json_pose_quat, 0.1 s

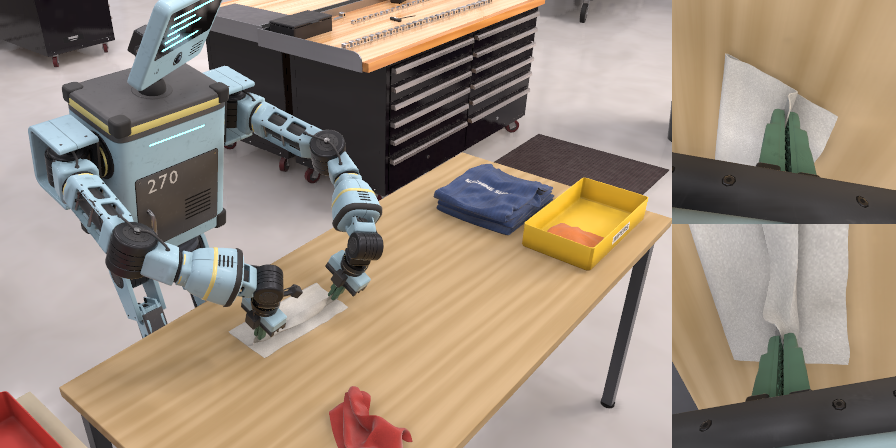R 451 -66 31, -35 10 -93, 93 0 -36, 3. L 482 172 35, -46 -8 -88, 88 0 -47, 2. Base. Camera 1522 -909 1138, -59 62 -51, 73 68 -2
{"right": {"position": [0.451, -0.066, 0.031], "rotation": [0.163, -0.699, -0.690, 0.093], "gripper": 0.003}, "left": {"position": [0.482, 0.172, 0.035], "rotation": [0.142, -0.678, -0.694, 0.197], "gripper": 0.002}, "base": [0.000, 0.000, 0.000]}

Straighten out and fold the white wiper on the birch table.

{"right": {"position": [0.451, -0.066, 0.030], "rotation": [0.161, -0.699, -0.690, 0.092], "gripper": 0.005}, "left": {"position": [0.483, 0.171, 0.033], "gripper": 0.000}}
